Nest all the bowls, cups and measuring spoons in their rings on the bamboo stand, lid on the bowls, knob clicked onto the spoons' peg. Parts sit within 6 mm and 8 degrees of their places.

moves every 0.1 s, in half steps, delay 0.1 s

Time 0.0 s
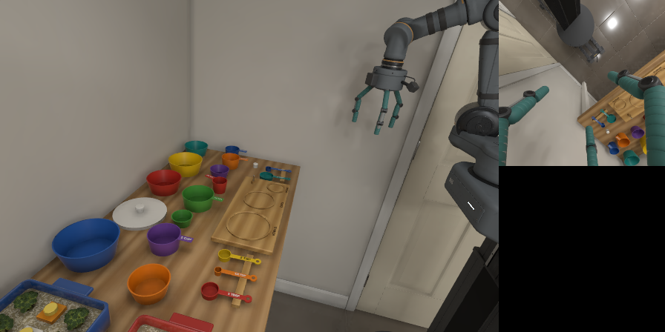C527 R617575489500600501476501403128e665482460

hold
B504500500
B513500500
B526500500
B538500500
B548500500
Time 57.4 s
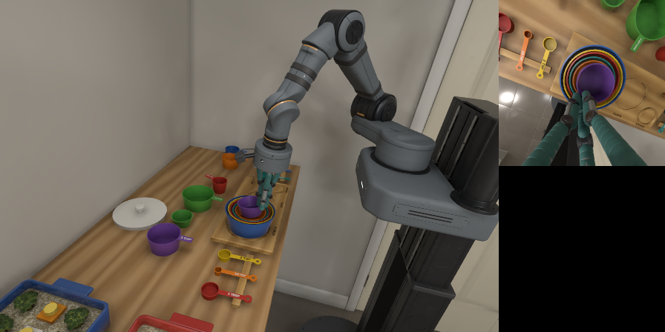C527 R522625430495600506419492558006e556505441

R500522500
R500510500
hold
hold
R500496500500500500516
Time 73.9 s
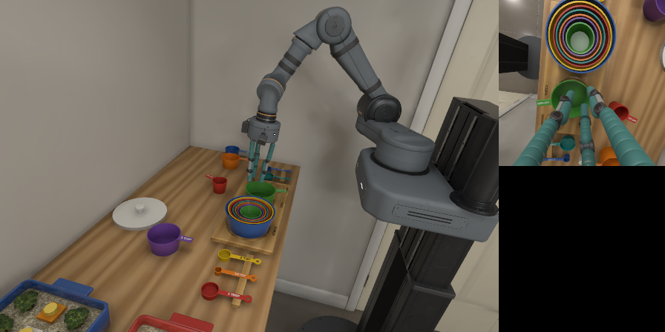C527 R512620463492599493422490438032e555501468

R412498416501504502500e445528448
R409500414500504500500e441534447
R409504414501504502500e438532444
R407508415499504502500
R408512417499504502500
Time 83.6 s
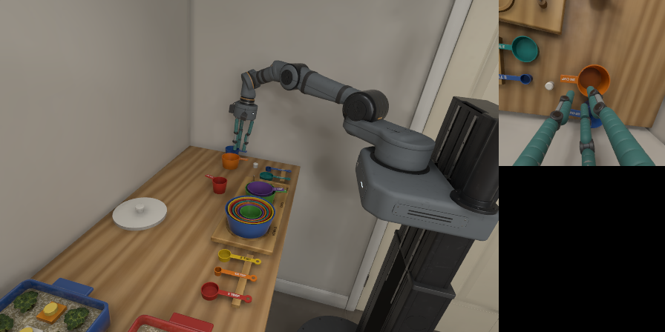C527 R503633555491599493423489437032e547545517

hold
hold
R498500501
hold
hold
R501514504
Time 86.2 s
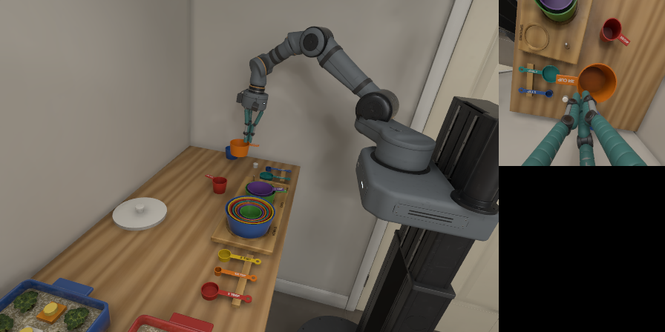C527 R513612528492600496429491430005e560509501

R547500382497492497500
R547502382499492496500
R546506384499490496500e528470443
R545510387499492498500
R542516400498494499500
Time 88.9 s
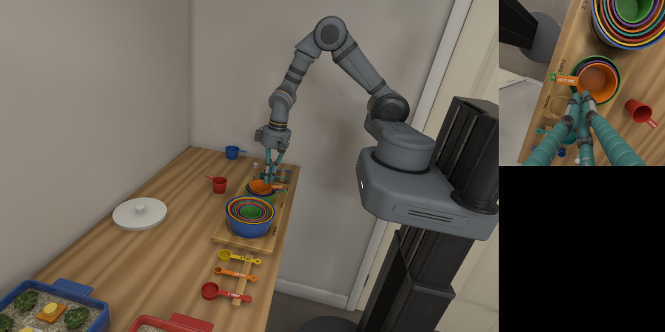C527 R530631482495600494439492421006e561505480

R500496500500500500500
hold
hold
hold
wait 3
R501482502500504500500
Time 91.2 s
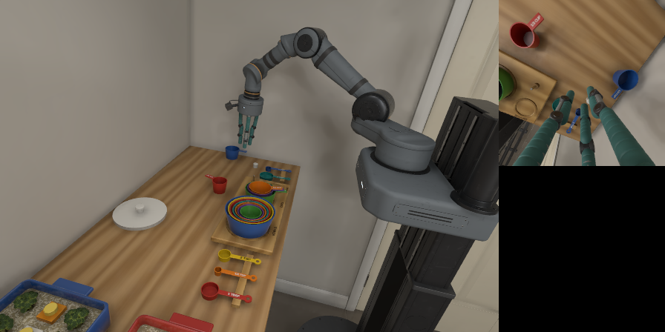C527 R506618542495599509421491561032e551517504

R460524591506564509500
R461536587506560507500
R466548569504548507500
R475556548504536507500
R487548528505524505500
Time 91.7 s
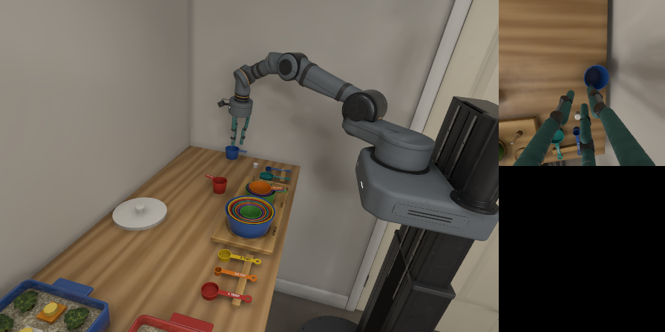C527 R498629562495599514462485591032e542538512

R493534514505512503500
R495518505502504501500
hold
hold
hold
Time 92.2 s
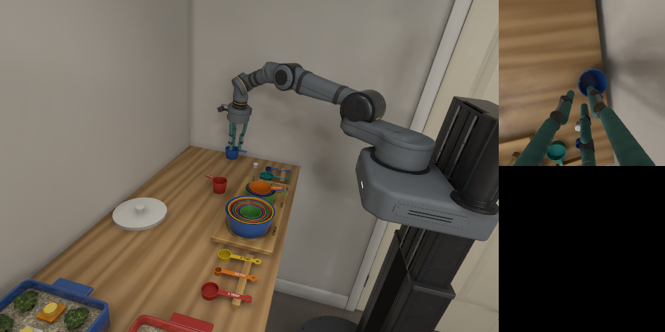C527 R497633564495599516468483593032e541543512

hold
R501516502
R503530503
R501532504
R499522504501500502468
R499512502
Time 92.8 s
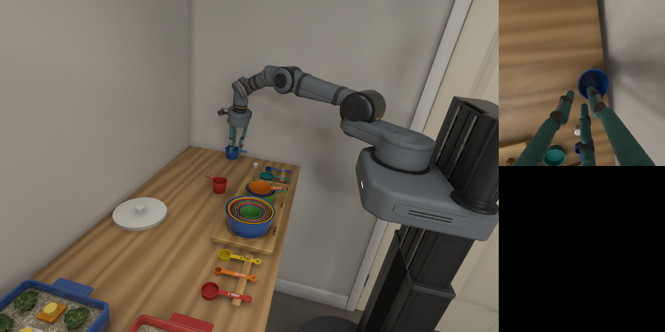C527 R498639564495599516468483593032e540547513

R501506502
hold
hold
hold
hold
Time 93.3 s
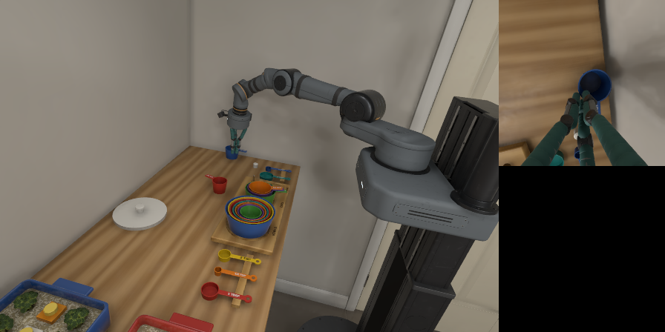C527 R497640565494599516468483593007e541548513

hold
R500480500
R501458498
R505430488499498498500
R508412475499494498500e517424487
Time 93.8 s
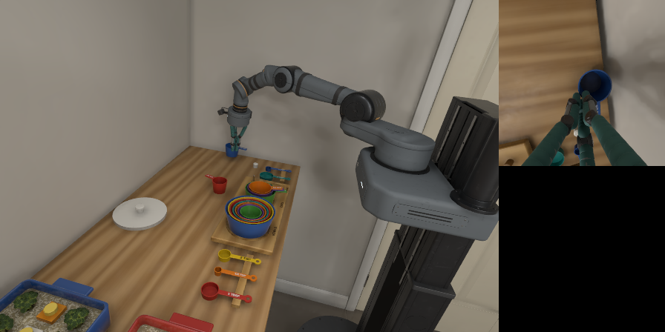C527 R498634564494599516468483593006e542540512

R516410450498492499500
R528422426497492497500
R535442406497490497500
R537460391495488497500
R538476386495488497500
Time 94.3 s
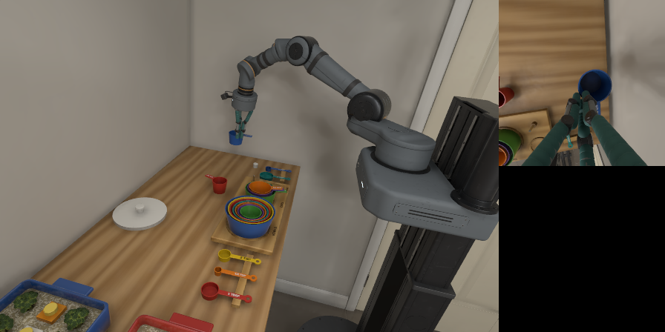C527 R503614546494599515460483590006e551513501

R540486386495488497500
R542492383495488497500
R542496383497488495500
R540500384497486495500
R538504385495486497500
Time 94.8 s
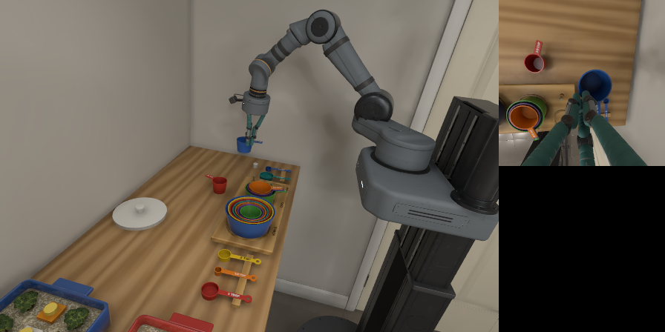C527 R514611515494599513449486585006e560498485

R540506384495488497500
R540508386495488497500e522478449
R540510386498490499500e519486447
R539512388498490499500
R534516400498492499500
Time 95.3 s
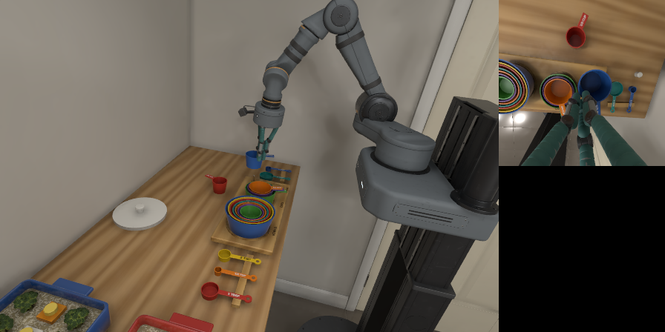C527 R524612484493599510440488579006e565492471

R528518418497494497500
R518520443
R510520466498498499500
R505512486
R501504498
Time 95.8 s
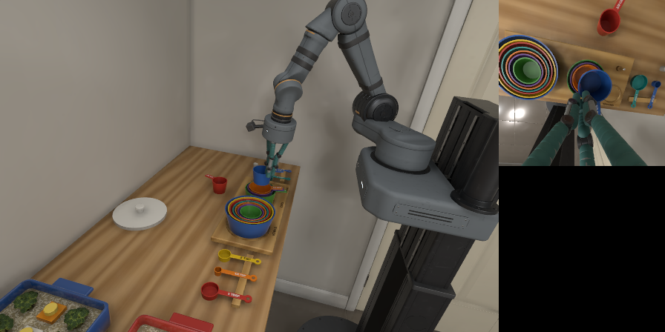C527 R529617467494599509436490576006e564493464

hold
hold
hold
R499514498498498499500
R497528497498496499500
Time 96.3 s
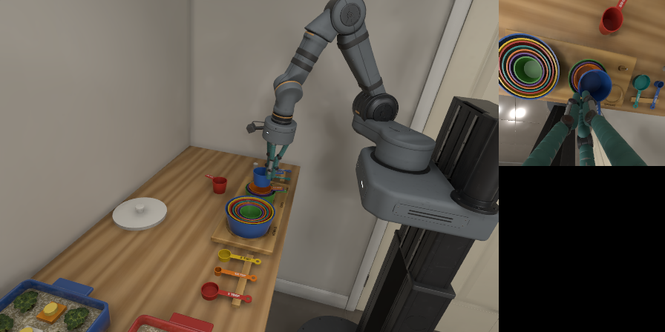C527 R530618467495600508436491576006e563494464

R496540499
R498542501500498500500
R502536499
R502526499
R500520500
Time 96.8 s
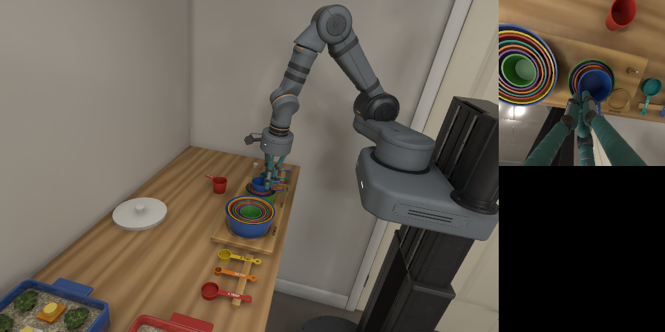C527 R529628467495600507434491575006e556500463

R500514500
R500508500
hold
hold
R500496500500500500516
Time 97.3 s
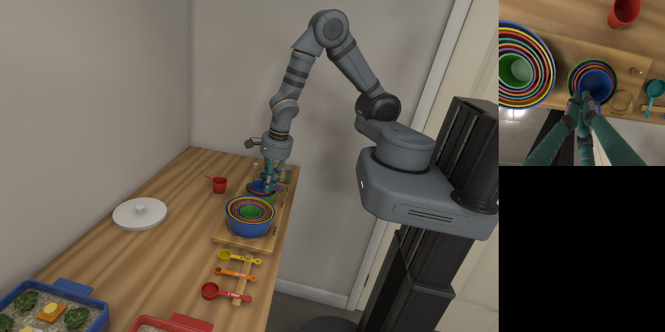C527 R529631467495600507434491575006e555502463

hold
R500496500
hold
hold
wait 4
R498482501500502500500
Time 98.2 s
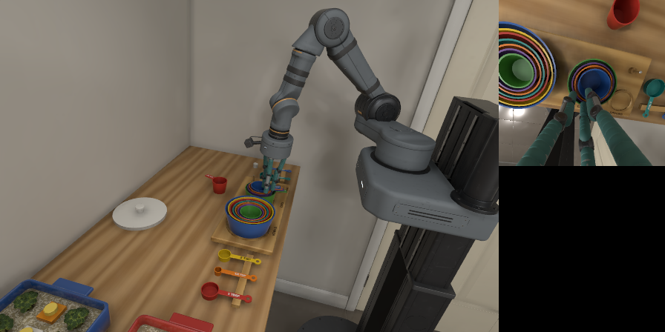C527 R529630467495600507434491575022e555501463

R490462503500504500510e524476504
R466458513500508500500
R437466527500512500500
R407480539500518500500
R388494546502524499500
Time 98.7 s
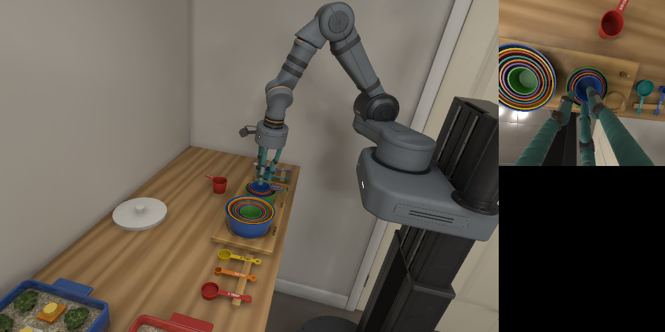C527 R520621471495600507441491580032e554499467

R383508550502526501500
R391522550503526503500
R414540541503522503500
R438554531503516503500
R466552519503510503500
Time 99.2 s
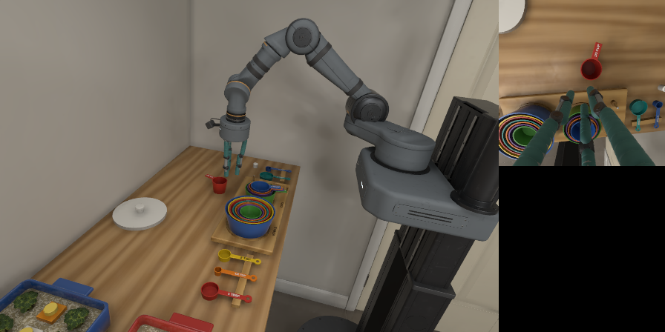C527 R492627483497600509460491591032e535513471

R488540509503506503500
R499522502
hold
hold
hold
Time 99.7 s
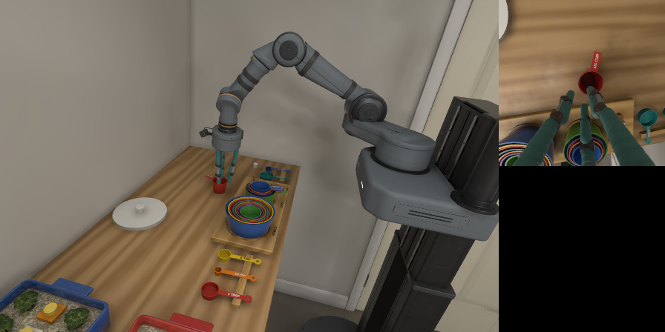C527 R489634485496599510463489592032e532517472

hold
R496514501
R494528502
R495530503
R497522503500500500468
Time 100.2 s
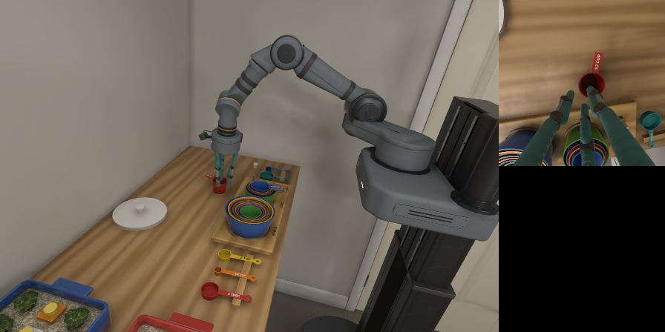C527 R489638486497599510463489592032e530521472

R500512500
R502506499
R500502500
hold
hold
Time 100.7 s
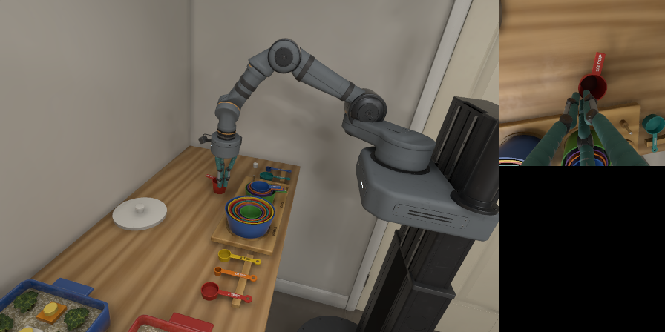C527 R488640486496599510463489592006e529522472

hold
hold
R500482500500496500500
R500464500499488498500
R502456499499464496500
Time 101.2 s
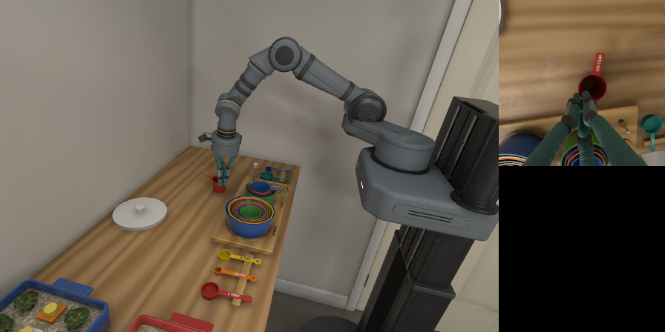C527 R488636486496599510459490591005e531520472

R501454498500440494500
R503454497499424490500
R506456498499414490500
R508460498497410490500
R510464497497410490500
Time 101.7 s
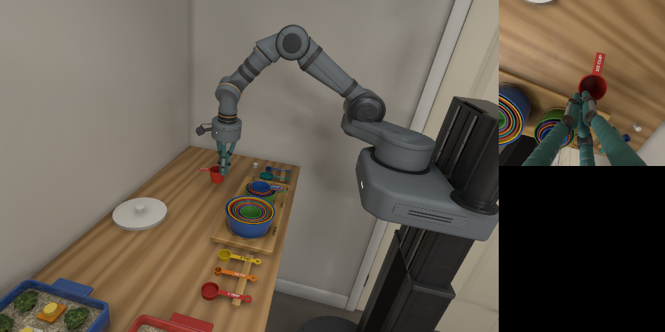C527 R490624485498600507409495542005e535512472

R512466497496410493500
R515468496496410493500
R519472495496408493500e522486505
R521476494496408493500e524488504
R525480493497410495500
